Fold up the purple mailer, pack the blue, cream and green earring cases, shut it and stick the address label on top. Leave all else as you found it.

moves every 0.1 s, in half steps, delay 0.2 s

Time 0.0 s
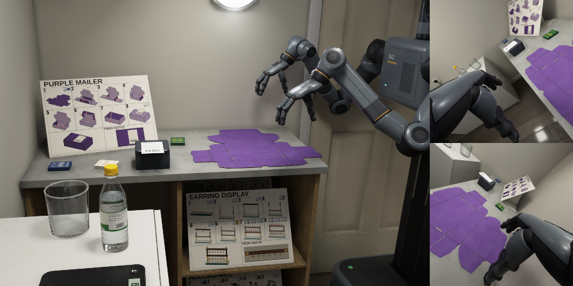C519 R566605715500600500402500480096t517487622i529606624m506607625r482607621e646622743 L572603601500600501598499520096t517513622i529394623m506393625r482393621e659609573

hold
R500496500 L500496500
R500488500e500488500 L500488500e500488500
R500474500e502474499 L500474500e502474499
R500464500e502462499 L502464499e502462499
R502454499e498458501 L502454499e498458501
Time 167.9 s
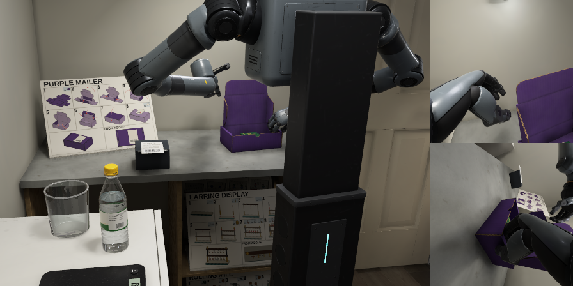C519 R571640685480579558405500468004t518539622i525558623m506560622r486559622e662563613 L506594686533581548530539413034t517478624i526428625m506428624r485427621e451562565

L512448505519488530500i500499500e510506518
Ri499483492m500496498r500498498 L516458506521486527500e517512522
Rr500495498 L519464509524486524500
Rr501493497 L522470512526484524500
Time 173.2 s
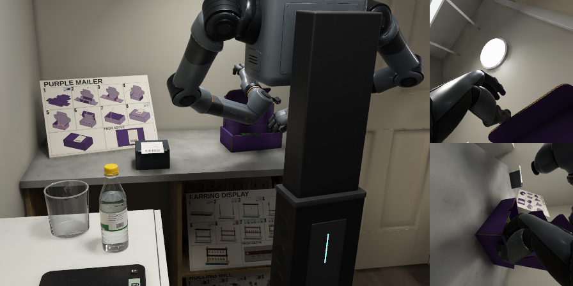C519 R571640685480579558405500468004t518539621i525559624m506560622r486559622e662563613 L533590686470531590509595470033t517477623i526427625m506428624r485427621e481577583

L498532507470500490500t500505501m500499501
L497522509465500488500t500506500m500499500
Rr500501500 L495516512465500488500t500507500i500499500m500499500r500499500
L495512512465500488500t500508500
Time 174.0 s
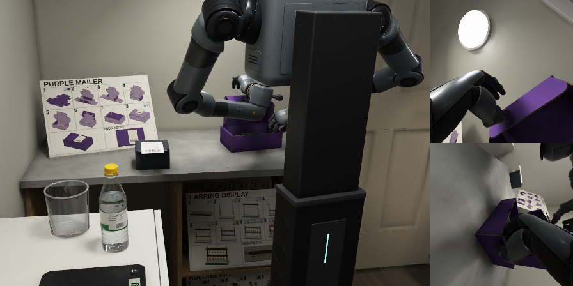C519 R571640685480579558405500468004t517539622i525559624m506560623r486559622e662563613 L533601686477568569522573435037t517479623i526426625m506426625r485425621e481579579

Rr500500501 L496508514465500488500t500509500i500498500m500498500r500498500
Rt505524488m500494497r500502501 L496508514465500488500
Rr500503501 L495510512465500488500e508492520
L495512510466500490500t500503500e509490522
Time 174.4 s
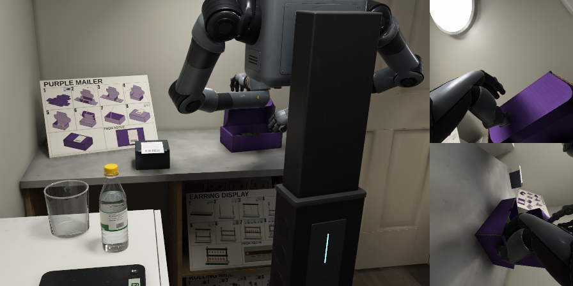C519 R571640685480579558405500468004t518539622i525559624m506560623r486558622e662563613 L533603688484586549527552419046t517487624i526424625m506424625r485423621e484579580

L495512510467500489500t500501500e513490523
Rt504523489m500496498r500497498 L497512509467498489500t500499500e514488525
L496512507467498489500t500498500
Rr500496498 L498512507467500487500t500497500
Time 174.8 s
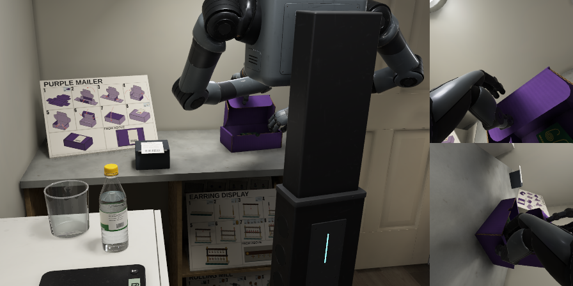C519 R571640685480579558405500468004t518539621i525559624m506560622r486561623e662563613 L532606689492596526530527409049t517489624i526423625m506423625r485423621e486577586

Rt504524489m500494498r500499500 L499516504465500488500t500495500m500501500r500501500e513482529
L500520500466500490500t500495500i500503500e502476533
L502520493472500492500t501493500i500505500m500503500r501507500e495478526
L503518489483500493500
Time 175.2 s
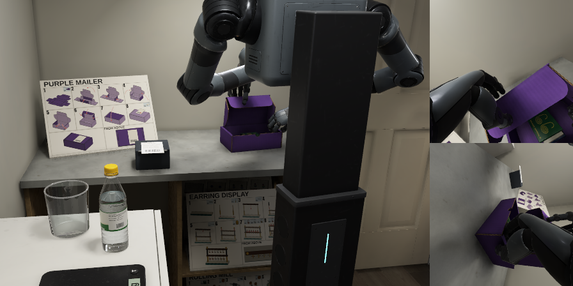C519 R571640685480579558405500468004t517539621i525559624m506560622r486559622e662563613 L532609689501600499532499405046t516486623i526423625m506423625r485423621e489573592

L504516486491500497500
L504512486
Rr500501500 L503508491t500495499i500504499m500503499
L503506495
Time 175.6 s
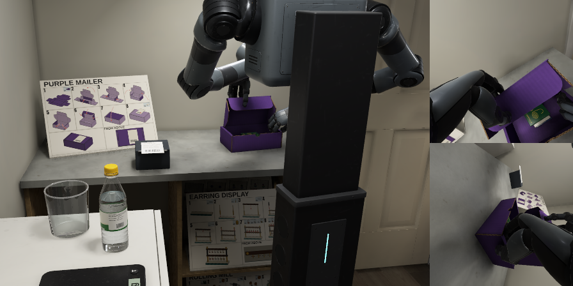C519 R571640685480579558405500468004t517539622i525559624m506560623r486559622e662563613 L533612686505599487531486406038t517481623i526428625m506426625r485429621e489572593

L501506498
Rt504523489m500496498r500494498 Lm500502500
Lt501494500
Rt505524489m500494498r500498500
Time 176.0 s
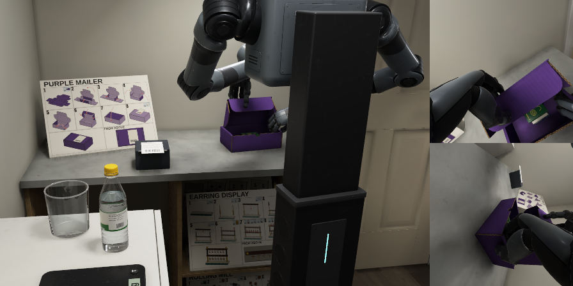C519 R571640685480579558405500468004t517539622i525559624m506560623r486560622e662563613 L533612685505599487531486406037t517482623i526428624m506427624r485429621e488572593

Rm500494497r500502501
R500500500500500500500
hold
hold
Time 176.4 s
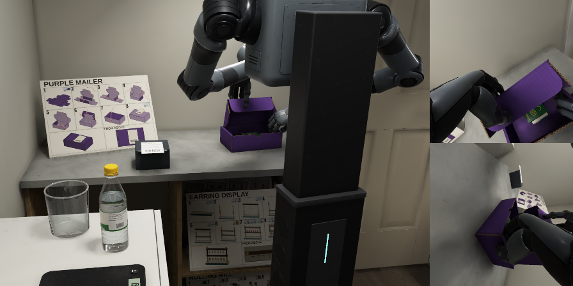C519 R571640685480579558405500468004t518539622i525559624m506560622r486558622e662563613 L533612685505599487531486406037t517481624i526428624m506428624r485429621e488572593

hold
Rt503516493i499488495m500496498
Rt501504499i500497499m500499500
Rt500499500i500501500m500501500r500501500
Rt500499500i500501500m500501500r500502500
Rt500498500i500502500m500502500r500503500
Rt500498500i500502500m500503500r500503500
Rt500490500i501508500m500508500r499509499
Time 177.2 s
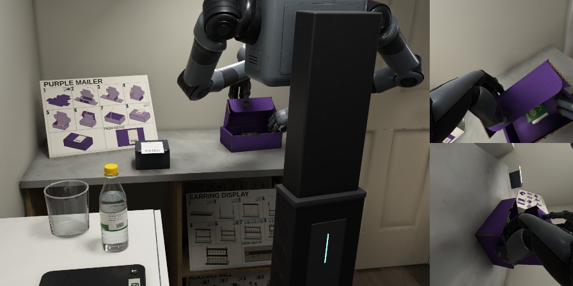C519 R571640685480579558405500468008t518537622i525561624m506561623r486561622e663563613 L533612685505599487531486406036t517481624i526429624m506428624r485429621e488572593

Rt500488501i501512500m500509501
Ri501513500r499508499
Rt499494501i501510500m500503501
R499498498i501506501m500500501r500501500
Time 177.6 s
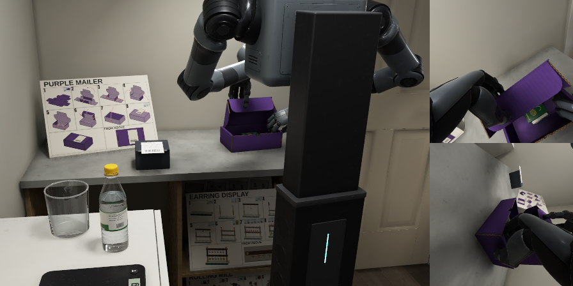C519 R571640685480579558405500468026t518527623i526569624m506569623r485569621e663563613 L533612685505599487531486406036t517481624i526429624m506428624r485429621e488572593

R500488492504498499500i500502501
R502476480504500501500t500501501i500499501m500499501r500498500
R510460470501502504500t500501500i500496500
R519452465495506506500t500501500i500495500m500499500 L501504496502500499500
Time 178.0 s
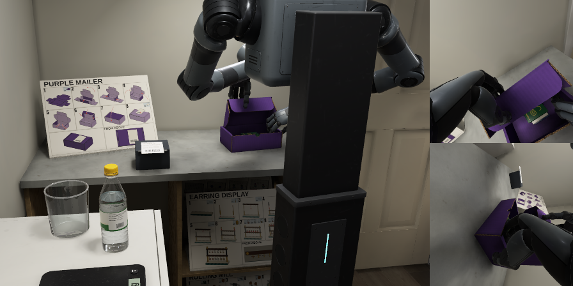C519 R571638684480578559406500467034t517523623i526577625m506570624r485571621e664562611 L533612685505599487531486406036t517481624i526429624m506428624r485429621e488572593

R531458470485514507500i499494500 L503508491509500502500
R537468478477520507500t500503500i500499500 L506512484516500506500
R538476487475522506500t500499500i500499500 L509518474524500510500
R534480496472522504500t500499500i500499500 L512524469531500512500
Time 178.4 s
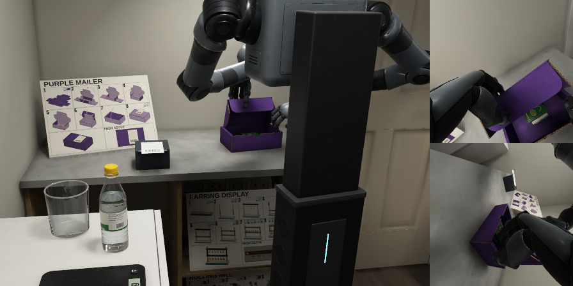C519 R576629677481581555403494475029t517524623i526571625m506570625r485569621e672556604 L534613684504600491531490405036t517481624i526429624m506428624r485429621e487574590

R529482506471522502500t500499500i500498500 L511528467535500512500
R525482513472522498500 L511532467534500510500
R525484520472520496500i500499500 L510534470534500510500
R524486524471518494500 L511536474537500512500
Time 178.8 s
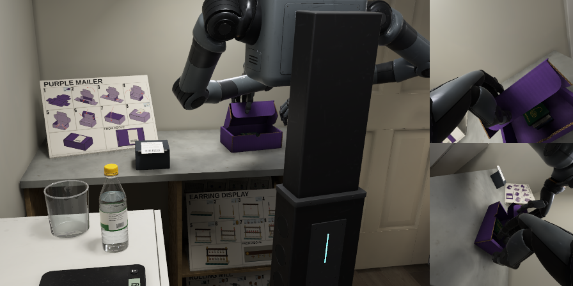C519 R584625676486591540401488494029t517524623i526570625m506569624r485569621e675551604 L536617678495599514531515406035t517480624i526429624m506428624r485429621e484580580

R523486527470518492500i500499500 L510540476537500512500e493512469
R523488527470520490500 L508540479535500512500
R519486528472520490500t500501500m500499500r500499500 L507540481533500513500
R515488529474522489500i500499500m500499500 L507536483531502512500
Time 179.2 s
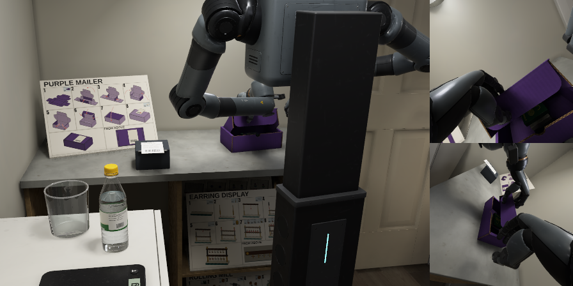C519 R589622679495598520401493510028t517524623i526569625m506569624r485569621e674548609 L537623673487591540529542414035t517480624i526429624m506428624r485430621e483583573

R509488531476524489500t500505499i500497499 L505530488525502507500
R502490529480526489500t500501500i500499500r500499500 L504520493518502503500
R495490531486530489500 L503510497509502502500
R488494531491532490500 L502504499
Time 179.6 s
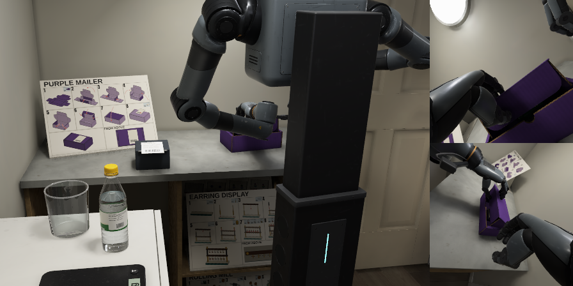C519 R593619685504600501404504528025t517527623i525567624m506569624r485569621e670548616 L538629671481580557525561425035t517480624i526429624m506428624r485430621e484584571

R485494532495534491500t500504500i500498500m500498500
R485496534495534491500t500499500i500499500m500500501r500499500
R483496534498532492500t500499500m500499500
R482498530500530494500t500499500
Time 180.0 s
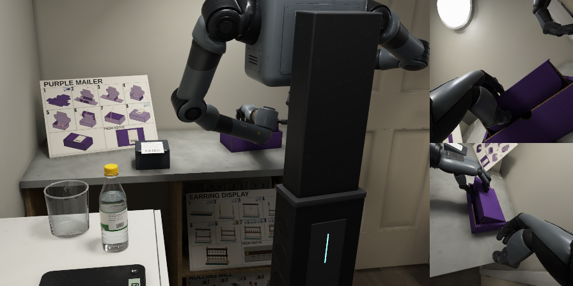C519 R590617691510599492415513550023t517528623i525567625m506568624r486568621e665552620 L538630670480578559525562426035t517480624i526429624m506428624r485430621e484584571

R486500523501524496500
R491500517501516498500
hold
R499500502500502500500
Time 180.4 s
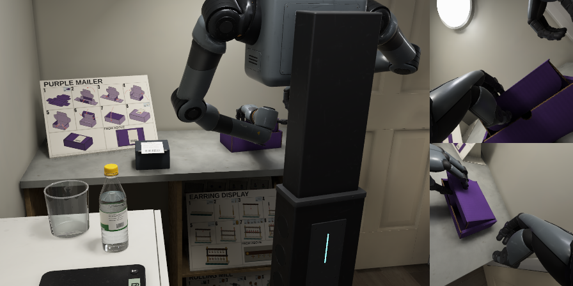C519 R587617697512599489427517566024t517527623i525566625m506567625r486567621e661555623 L538630670480578559525562426035t517480624i526429624m506428624r485430621e484584571

R500500500
hold
hold
Lt500495499r500501500
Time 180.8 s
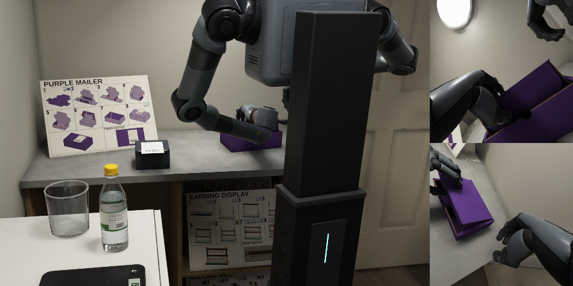C519 R587617698512599488428517568024t517527623i525566625m506567625r486567621e661555623 L538630670480578559525562426035t517480624i526429624m506428624r485430621e484584571

L502502499t500497499i500502500
L501502498498500501500t500499500i500501500m500501500r500501500
L501502496498500499500t500501500i500499500m500499500r500499500
L502500493495502497500t500501500i500499500m500498500r500498500
L503500491493502498500t500499500m500499500r500499500
L505500488491500497500t500499500i500500499m500499500r500499500
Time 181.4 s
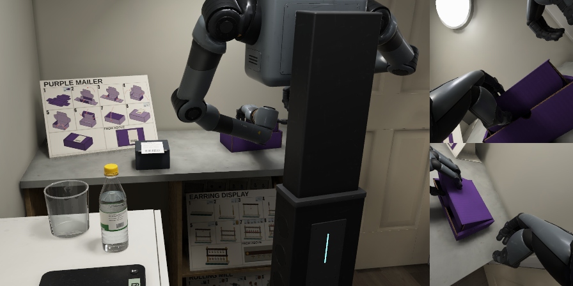C519 R587617698512599488428517568024t517527623i525566625m506567625r486567621e661555623 L538630670481579558525561425039t517483624i526427625m506427625r485429621e484584571

L506504484488500495500t500503500i500497500m500497500r500496500
L506514479486500494500t500505500i501494500m500493500r499492500
L508522479484500494500t500503500m500495500r499491500
L506528484484500494500t500503500i501495500m500494500r499493500
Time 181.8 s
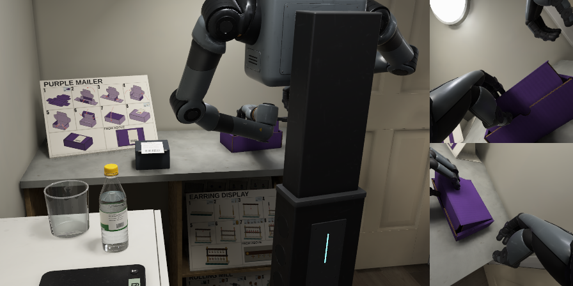C519 R587617698512599488428517568024t517527623i525566625m506567625r486567621e661555623 L539630667483584551526554420045t517484624i526423625m506423625r485426621e484585568

L505528488486500494500t500502500i500496500m500496499e501500498
L502524491488500495500
L501520496491500498500t500502500i500497500m500498500r500499500
L501518498494500500500i500499500m500501500r500499500
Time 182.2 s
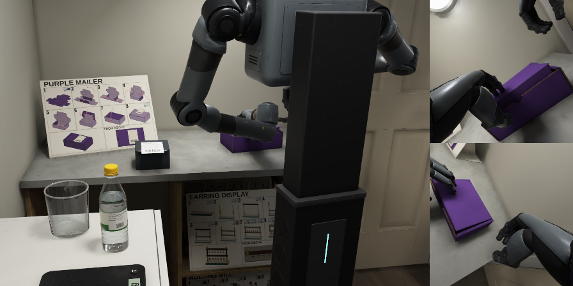C519 R587617698512599488428517568024t517527623i525566625m506567625r486567621e661555623 L541636663487590542528544415057t517488624i527416625m506414624r484417621e484585567

L501512498
Li500502500m500503500
L500502500499500498500
Lm500504500
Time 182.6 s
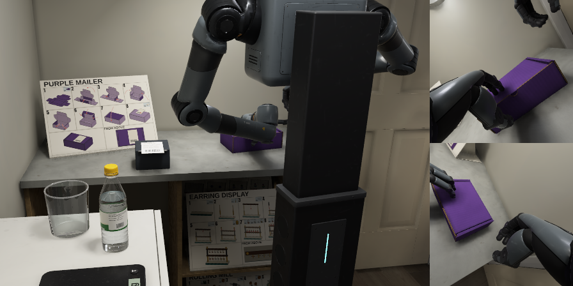C519 R587617698512599488428517568024t517527623i525566625m506567625r486567621e661555623 L541639662487591539528541413060t517490624i527414625m506412624r484417621e485586567

Li500502500m500505500
L500498500i500502500m500506500
L500490500i500502500m500507500
L498474494
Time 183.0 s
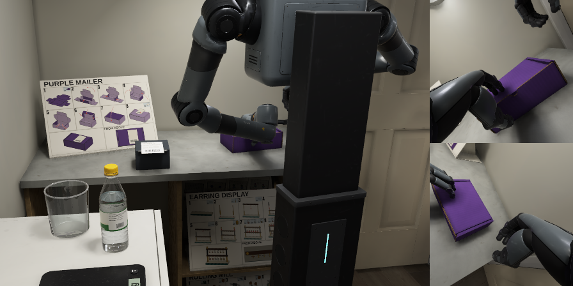C519 R587617698512599488428517568024t517527623i525566625m506567625r486567621e661555623 L541639662488591539529541413059t517490624i527415625m506413624r484417621e485586567

L494450479m500501500
L482438460499504496500m500500501r500502500e456492472
L457446442495508489500t500495500i500503500m500501500e424478450
L436460432491514484500t500497500m500503500r500503500e405462428
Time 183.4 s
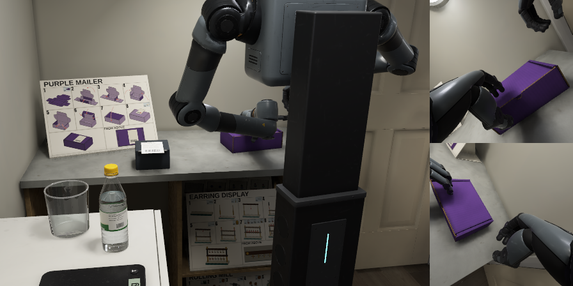C519 R587617698512599488428517568024t517527623i525566625m506567625r486567621e661555623 L540631659489592538528540413055t517490624i527417625m506419624r484417621e480585563

L422470429490518480500t500495500i500505500m500504500r500505500e395442417
L417478431489518476500t500496500i500505500m500505500r500505500e395422417
L416482436489518476500t500496500i500505500m500505500r500505500e402404419
L414486436489518478500t500496500i500505500m500505500r500505500e416390421
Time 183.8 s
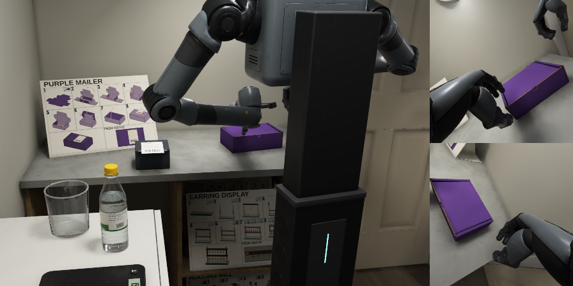C519 R587617698512599488428517568024t517527623i525566625m506567625r486567621e661555623 L526623644505595532523531408048t517486624i526421625m506422625r485421621e458573546

L414490436490516480500t500496500i500505500m500504500r500505500e431382425
L414492436492514481500t500496500i500505500m500504500r500505500
L414494436493512485500t500496500i500504500
L418496437497508490500t500499500i500501500m500501500
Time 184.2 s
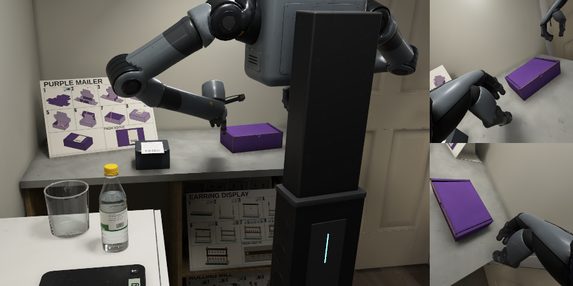C519 R587617698512599488428517568024t517527623i525566625m506567625r486567621e661555623 L508620630524594523515520403038t517481624i526427625m506427625r485427621e442548530

L430500442504502499500t500495499i500503500m500502500r500501500e508442429
L442504446509500503500t500498500i500501500m500501500
L449506455512498507500t500495499i500503499
L454506459515494508500t499500500i500499500
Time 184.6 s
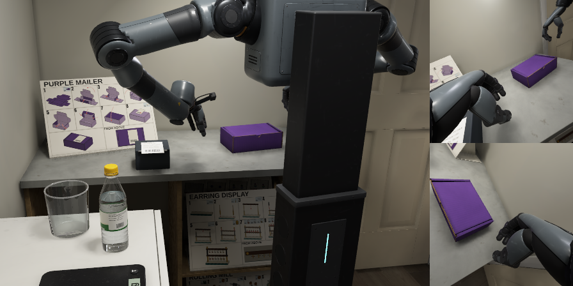C519 R587617698512599488428517568024t517527623i525566625m506567625r486567621e661555623 L491619617530593522512519403031t517477623i526430625m506430625r485429621e444535513

L456506463516494510500
L456508463516492512500t500501500e658590394
L456508463519492513500e683592420
L456508463523492514500e678576455
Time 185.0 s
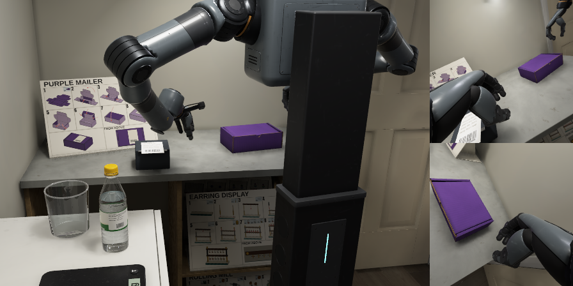C519 R587617698512599488428517568024t517527623i525566625m506567625r486567621e661555623 L481620609523591533513531406029t516476623i526430625m506430624r485430621e469549489

L457510463525492513500
L455512461528492517500
L452514460530490518500
L454516458530488518500e597538538
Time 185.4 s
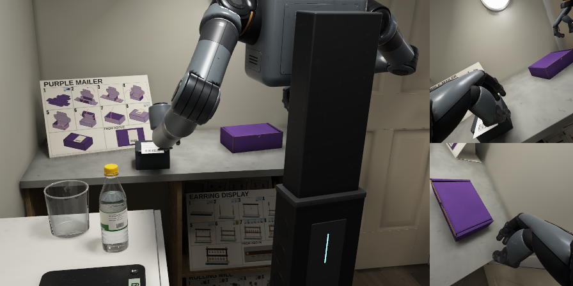C519 R587617698512599488428517568024t517527623i525566625m506567625r486567621e661555623 L471621601512586550514549414029t517476623i526430625m506430624r485430621e505564484

L454518459530490518500e557528535
L457524461531490520500e528526531
L460530470528490517500e504524526
L469538493520492511500e482526524
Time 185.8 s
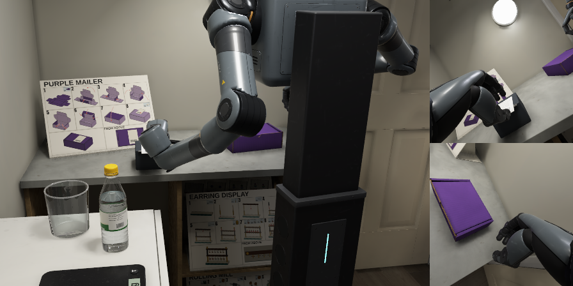C519 R587617698512599488428517568024t517527623i525566625m506567625r486567621e661555623 L460624592496571570512570429030t517476623i526430625m506430624r485430621e520571491

L480540516511496507500e471524523
L490534528e470518517
L496524528e474510510
L499510517
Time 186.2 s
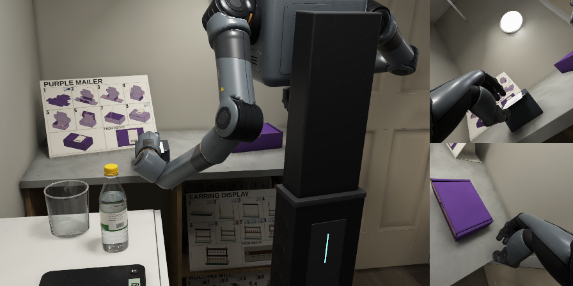C519 R587617698512599488428517568024t517527623i525566625m506567625r486567621e661555623 L454632592488560579510580440030t517476623i526430625m506430624r485430621e515576496

L499502504
hold
hold
L499500504
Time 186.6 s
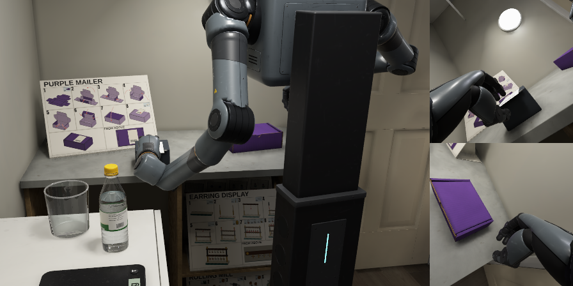C519 R587617698512599488428517568024t517527623i525566625m506567625r486567621e661555623 L454634595488561578510579440030t517476623i526430625m506430624r485430621e513577497

L498500513t500501500r500501500e489502499
L496500522t500497500i500502500m500501500
L495500526t500499500r500502500
L496500528t500498500r500501500
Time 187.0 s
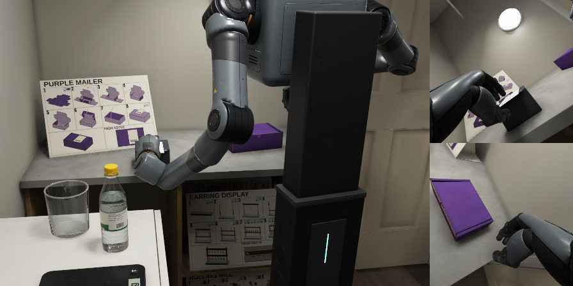C519 R587617698512599488428517568024t517527623i525566625m506567625r486567621e661555623 L453634597487561578510579440030t517476623i526430625m506430624r485430621e512577497

L496500528t500493499i500504499m500503499
L497500524t500499500i500501500m500501500
L498500515t500501500i500499500
L498500507t500504501m500499501
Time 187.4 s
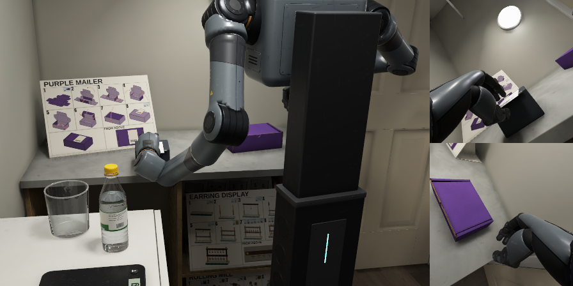C519 R587617698512599488428517568024t517527623i525566625m506567625r486567621e661555623 L452634604488561578510579440023t517472623i525433624m506432624r485431621e510579500

hold
hold
Lt500497500i500502500m500503500r500503500
Lt500494500i500504500m500506500r500505500
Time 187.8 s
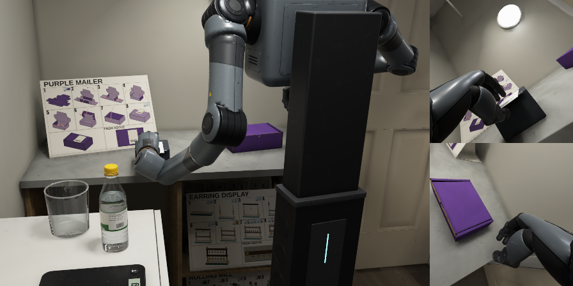C519 R587617698512599488428517568024t517527623i525566625m506567625r486567621e661555623 L452634605488561578510579440027t517475624i525431624m506432625r485431621e510580501

Li500504500r500505500
Lt500495500i500504500m500506500r500505500
Lt500496500i500504500m500506500r500505500
Lt500496500i500504500m500506500r500506500
Lt500496500i500505500m500506499r501506500
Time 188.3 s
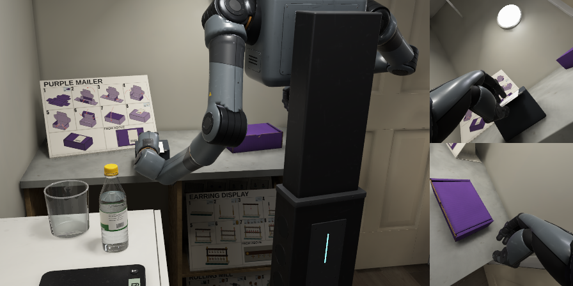C519 R587617698512599488428517568024t517527623i525566625m506567625r486567621e661555623 L452634605488561578510579440015t517469624i525436625m506438625r486437621e510580501

Lt500496500i500505500m500506499r501506500
Lt500496500i500505500m500506500r501506500
Lt500495500i500505500r500505500
Li500505500m500499500
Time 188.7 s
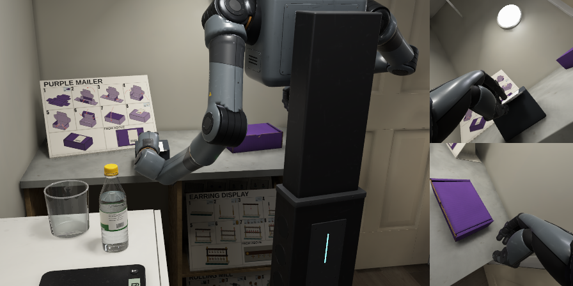C519 R587617698512599488428517568024t517527623i525566625m506567625r486567621e661555623 L452634605488561578510579440005t517465624i525441625m506445625r487444621e510580501

Lt500499499i500505500m500499499
Lt501493498i500502499m500505498r500504499
Lt501488496i500505497m500508497r500503499
Lt502482493i500507496r500503499
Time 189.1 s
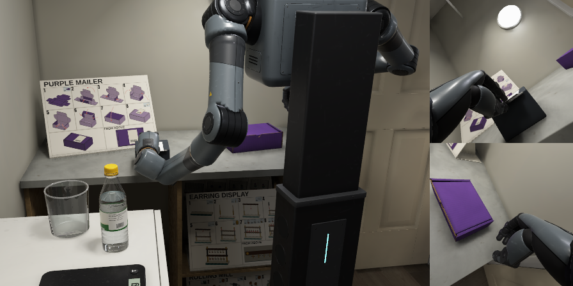C519 R587617698512599488428517568024t517527623i525566625m506567625r486567621e661555623 L452634605487561578510579440002t517464624i524446625m506445625r487448621e510580501

Lt502483494r500503499
Lm500507497r500504498
Lt502486495
hold
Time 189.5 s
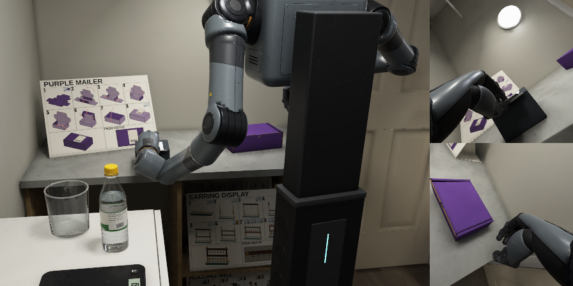C519 R587617698512599488428517568024t517527623i525566625m506567625r486567621e661555623 L452633605487561579509580440000t517461623i524447624m506446625r487449621e510580501

Lm500507497
Le479490487
Le460480477
L500504500e452476473
Le451476475
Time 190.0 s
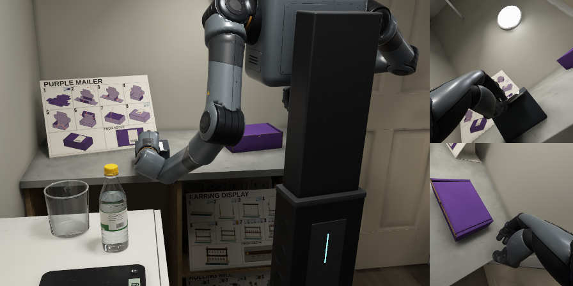C519 R587617698512599488428517568024t517527623i525566625m506567625r486567621e661555623 L452633605487560579509580440000t517461623i524447624m506447625r487449621e506578498

Le447474478
L501504502e447472483
Le446472487
Le445472490
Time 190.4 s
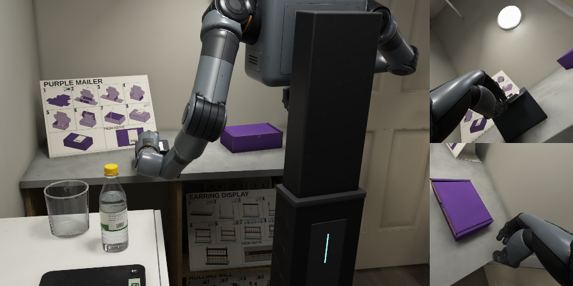C519 R587617698512599488428517568024t517527623i525566625m506567625r486567621e661555623 L452633605487560579509580440000t517461623i524447624m506447625r487449621e495572494

Le442472495
Le441470499
Le439468504
L502504501e436466509
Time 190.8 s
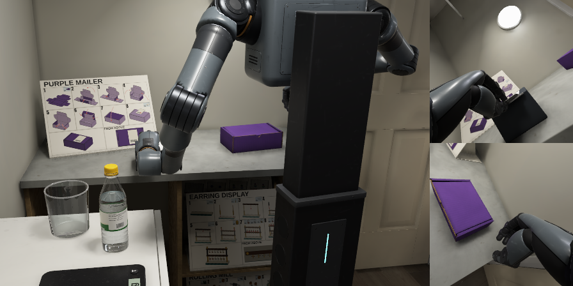C519 R587617698512599488428517568024t517527623i525566625m506567625r486567621e661555623 L452633605487560579509580440000t517461623i524447624m506447625r487449621e483566492

L502504501499502498500i500505498m500508496e433464514
Le434466522
Le435466528
L503502503e433464535
